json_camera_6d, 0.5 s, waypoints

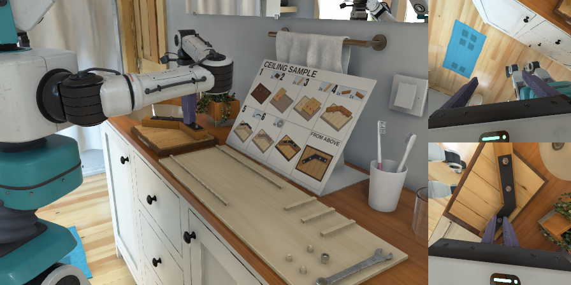R -82 -79 1228, 1 93 36, 54 -31 78, 19. L -646 -215 1184, 2 93 36, 90 14 -40, 128. Base. Camera 439, -1 -93 -36
{"right": {"position": [-0.082, -0.079, 1.228], "rotation": [-0.841, -0.182, 0.509, 0.541, -0.308, 0.783], "gripper": 0.019}, "left": {"position": [-0.646, -0.215, 1.184], "rotation": [0.427, -0.330, 0.842, 0.904, 0.139, -0.404], "gripper": 0.128}, "base": [0.000, 0.000, 0.000]}

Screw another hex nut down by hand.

{"right": {"position": [-0.082, -0.080, 1.228], "rotation": [-0.884, 0.177, -0.433, -0.467, -0.310, 0.828], "gripper": 0.019}, "left": {"position": [-0.646, -0.216, 1.184], "rotation": [0.428, -0.331, 0.841, 0.904, 0.139, -0.405], "gripper": 0.128}, "base": [0.000, 0.000, 0.000]}
